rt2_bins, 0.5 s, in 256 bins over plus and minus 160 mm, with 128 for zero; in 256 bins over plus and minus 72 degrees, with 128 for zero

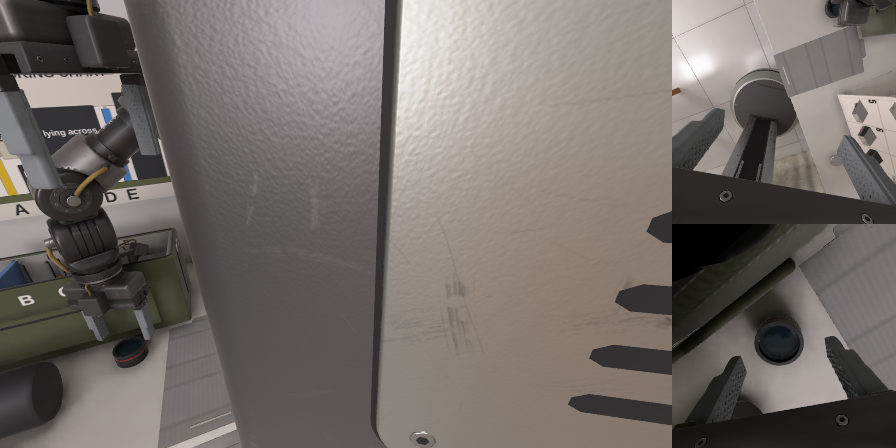R 584 -150 66, 0 0 -100, -98 -19 0, 77. L 384 -49 425, 0 0 -100, 0 -100 0, 110. Base. Camera 102 209 492, 18 -88 -43, -98 -18 -3

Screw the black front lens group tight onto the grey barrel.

0 131 129 112 128 128 128 96 128 128 128 128 128 128 0 128 128 128
